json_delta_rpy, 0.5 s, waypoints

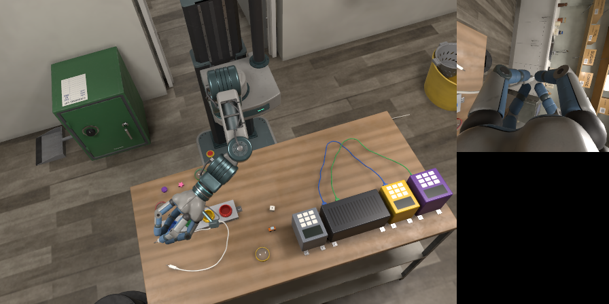R 703 -359 1109, 40 -84 -36, -53 -53 66, 19, tips 0 -20 156, 18 0 155, 0 18 155, -19 0 156. Base. Camera 1169 -155 2186, -53 4 -84, 26 96 -12

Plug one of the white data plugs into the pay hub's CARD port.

{"arm": {"position": {"x": 15.4, "y": -0.2, "z": 122.2}, "rotation": {"roll": -6.0, "pitch": -2.9, "yaw": 14.3}, "grip": 0.10, "thumb": {"thumb_x": 0.0, "thumb_y": 1.5, "thumb_z": -0.2}, "index": {"index_x": -1.0, "index_y": 0.0, "index_z": 0.0}, "middle": {"middle_x": 0.0, "middle_y": -1.0, "middle_z": 0.0}, "ring": {"ring_x": 1.6, "ring_y": -1.0, "ring_z": -0.8}}, "base": {"forward": -0.1, "left": 0.0, "turn_left": 0.0}}
